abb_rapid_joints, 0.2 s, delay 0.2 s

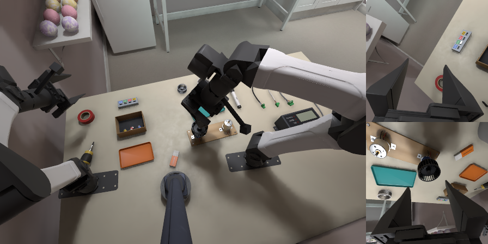R joints 51 -24 119 65 88 7, 181 -133 140, 18 29 -94, -70 71 8, 75. L joints -27 -26 135 34 53 95, 361 303 175, 70 -31 -64, -70 -44 -56, 75. Camera -94 -10 628, 49 -7 -87, -15 -99 0
T_ROB_R: MoveAbsJ [50.5,-23.5,118.9,64.7,87.5,7.1], vmax, fine, tool0;
T_ROB_R: g_MoveTo 75.0;
T_ROB_L: MoveAbsJ [-27.5,-26.3,135.0,34.2,53.3,94.7], vmax, fine, tool0;
T_ROB_L: g_MoveTo 75.0;

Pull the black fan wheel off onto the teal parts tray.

T_ROB_R: MoveAbsJ [56.2,-22.3,118.4,64.4,90.9,1.6], vmax, fine, tool0;
